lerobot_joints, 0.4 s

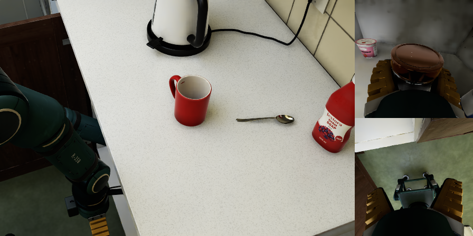R joints -32 56 -19 115 -9 18 29, 464 -25 231, 0 0 -100, 0 -100 0, 87. L joints 32 113 54 26 -72 -29 164, 821 260 88, 99 2 -14, 2 -100 0, 70. Torso joints 45. Camera 414 -500 1143, 29 59 -76, 93 -36 7
{"right_j1.pos": -32.2, "right_j2.pos": 56.3, "right_j3.pos": -19.4, "right_j4.pos": 114.6, "right_j5.pos": -8.9, "right_j6.pos": 18.1, "right_j7.pos": 28.9, "right_grip.pos": 100, "left_j1.pos": 31.7, "left_j2.pos": 113.4, "left_j3.pos": 54.2, "left_j4.pos": 25.5, "left_j5.pos": -71.8, "left_j6.pos": -29.2, "left_j7.pos": 163.7, "left_grip.pos": 80, "t1.pos": 44.7}

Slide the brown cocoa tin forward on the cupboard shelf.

{"right_j1.pos": -32.2, "right_j2.pos": 56.2, "right_j3.pos": -19.4, "right_j4.pos": 114.7, "right_j5.pos": -9.0, "right_j6.pos": 18.0, "right_j7.pos": 28.9, "right_grip.pos": 100, "left_j1.pos": 41.6, "left_j2.pos": 109.4, "left_j3.pos": 56.9, "left_j4.pos": 43.3, "left_j5.pos": -64.0, "left_j6.pos": -30.4, "left_j7.pos": 147.3, "left_grip.pos": 68, "t1.pos": 44.7}
